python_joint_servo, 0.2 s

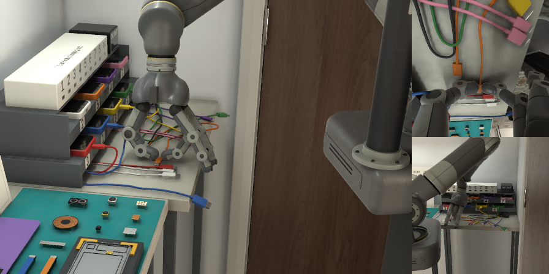R joints -17 54 63 106 -61 66 -171, 246 479 858, -21 2 -98, -33 -94 5, 4, tips 0 -15 159, 30 101 174, 0 13 160, -30 101 173. Torso joints 708. Base. Camera -944 607 1415, 90 -17 -39, -17 -99 4
arm.servo_j([-0.292, 0.934, 1.106, 1.847, -1.061, 1.146, -2.991])
arm.gripper.move(0.004)
arm.move_thumb(0.000, -0.015, 0.159)
arm.move_index(0.030, 0.101, 0.174)
arm.move_middle(0.000, 0.013, 0.160)
arm.move_ring(-0.030, 0.101, 0.173)
torso.move(0.708)
base.move(0.000, 0.000, 0.000)

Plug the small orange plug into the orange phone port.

arm.servo_j([-0.295, 0.939, 1.100, 1.846, -1.064, 1.142, -2.989])
arm.gripper.move(0.000)
arm.move_thumb(0.000, 0.001, 0.148)
arm.move_index(0.030, 0.097, 0.175)
arm.move_middle(0.000, -0.011, 0.145)
arm.move_ring(-0.030, 0.096, 0.176)
